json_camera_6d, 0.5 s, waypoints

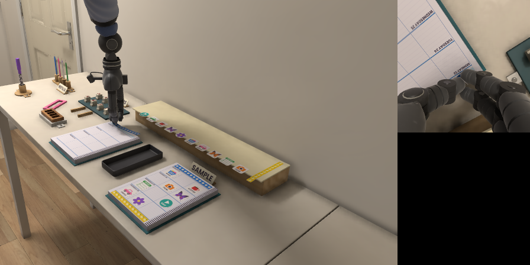R -300 -59 1285, -3 90 43, -8 -43 90, 0, tips 0 -9 176, 15 5 178, -15 5 178. Camera 530, 5 -89 -44
{"arm": {"position": [-0.300, -0.059, 1.285], "rotation": [-0.996, 0.003, -0.086, -0.079, -0.426, 0.901], "gripper": 0.000, "thumb": [0.000, -0.009, 0.176], "index": [0.015, 0.005, 0.178], "middle": [-0.015, 0.005, 0.178]}}

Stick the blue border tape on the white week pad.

{"arm": {"position": [-0.302, -0.051, 1.292], "rotation": [-0.956, 0.035, -0.291, -0.265, -0.522, 0.811], "gripper": 0.035, "thumb": [0.000, -0.028, 0.176], "index": [0.015, 0.035, 0.177], "middle": [-0.015, 0.026, 0.178]}}
